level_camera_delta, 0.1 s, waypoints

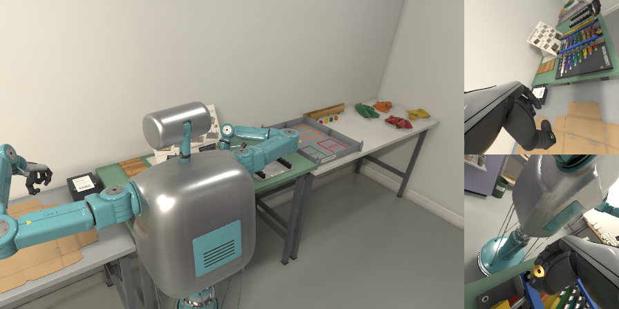R -16 866 1267, 0 100 0, -42 0 -91, 22, tips 15 28 124, 24 65 125, 7 65 125. L -654 742 964, -1 100 -1, -18 -1 -98, 16, tips 17 -25 106, 17 -69 108, 6 -43 74. Base. Camera 970, 3 50 86, 100 -5 0

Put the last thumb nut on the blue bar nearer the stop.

R500504500500501500485t500505499i499498500m500495498 L500500500500500500499t500500500i500500500m500500500 B500500500
